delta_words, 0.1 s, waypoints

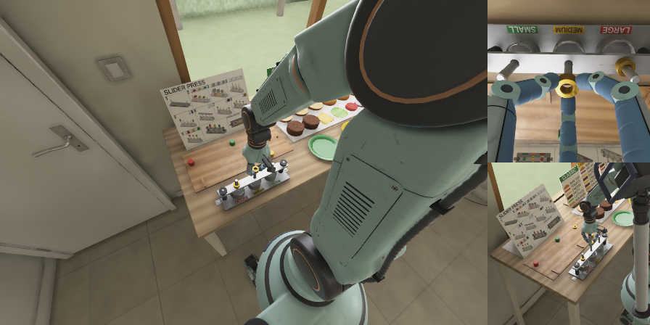R 44 529 346, 2 100 1, -100 2 3, 20, tips 0 -20 146, 15 8 146, -15 8 146. Base. Head -30 55. Camera 670, 0 82 58, 100 0 0

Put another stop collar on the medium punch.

R down 25 tipleft 1 close 14t500506498i494496498m506495497 B500500500 E502499
